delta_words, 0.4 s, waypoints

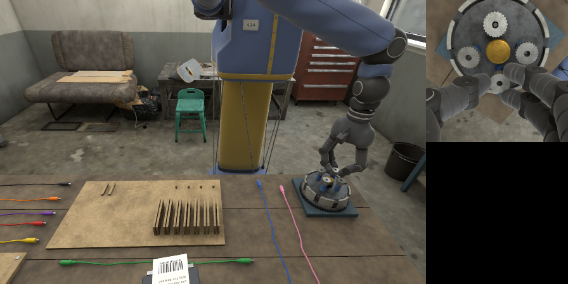R 402 460 529, 1 100 -2, -57 2 82, 11, tips 0 -18 177, 15 16 178, -15 15 177. Base. Camera 579, 1 57 82, 100 -1 0

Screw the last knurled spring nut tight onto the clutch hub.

R left 2 down 1 near 2 tipaway 1 cw 45 close 11t500508497i500493498m500495498
